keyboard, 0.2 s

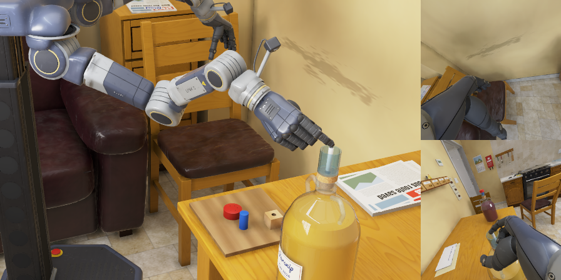R 236 568 1103, 82 57 9, 15 -5 -99, 34, tips 15 13 124, 19 81 126, 7 43 74, -10 40 66, -21 39 59. L 54 679 1901, 3 100 -5, -61 -2 -80, 96, tips 15 12 123, 21 -106 124, 4 -106 125, -13 -107 122, -28 -104 102. Base. Camera 950, 1 47 88, 100 -2 0

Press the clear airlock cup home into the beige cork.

R> f3 x1
